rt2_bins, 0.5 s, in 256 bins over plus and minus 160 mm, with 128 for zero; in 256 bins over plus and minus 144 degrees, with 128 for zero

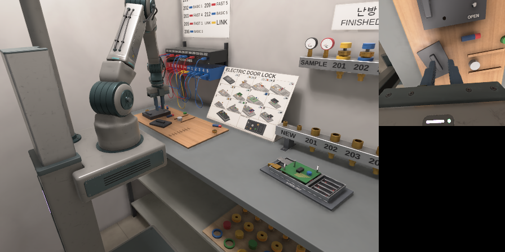R 426 308 95, 1 1 -100, 99 -11 1, 24. Base. Camera -220 -750 511, 57 72 -40, 77 -64 -5

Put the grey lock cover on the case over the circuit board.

0 123 209 111 128 128 131 199 128 128 128
